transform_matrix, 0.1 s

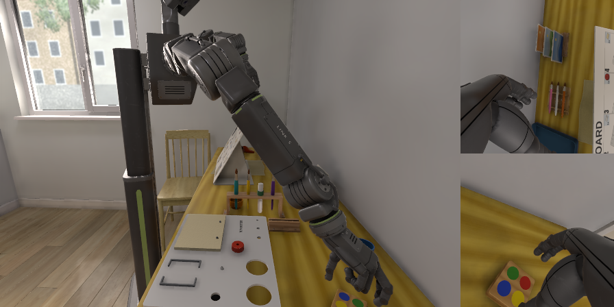R 314 -721 59, 0 0 -100, 58 -81 0, 70, tips 12 -2 105, 20 80 105, 5 80 105, -8 34 55, -18 32 50. L 402 101 440, 6 47 -88, -56 74 36, 81, tips 13 10 103, 18 -89 104, 3 -90 105, -11 -90 102, -24 -88 86. Base. Camera -5 -990 406, 28 93 -25, 96 -29 0
right matrix: 0.814 0.581 0.000 0.314 0.581 -0.814 0.001 -0.721 0.000 0.000 -1.000 0.059; gripper: 0.070; thumb: 0.012 -0.002 0.105; index: 0.020 0.080 0.105; middle: 0.005 0.080 0.105; ring: -0.008 0.034 0.055; little: -0.018 0.032 0.050
left matrix: -0.824 -0.564 0.064 0.402 -0.473 0.744 0.473 0.101 -0.314 0.359 -0.879 0.440; gripper: 0.081; thumb: 0.013 0.010 0.103; index: 0.018 -0.089 0.104; middle: 0.003 -0.090 0.105; ring: -0.011 -0.090 0.102; little: -0.024 -0.088 0.086
base: 0.000 0.000 0.000

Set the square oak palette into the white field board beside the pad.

right matrix: 0.814 0.581 0.000 0.314 0.581 -0.814 0.001 -0.721 0.000 0.000 -1.000 0.053; gripper: 0.069; thumb: 0.013 -0.002 0.105
left matrix: -0.824 -0.563 0.063 0.402 -0.473 0.744 0.473 0.101 -0.313 0.360 -0.879 0.440
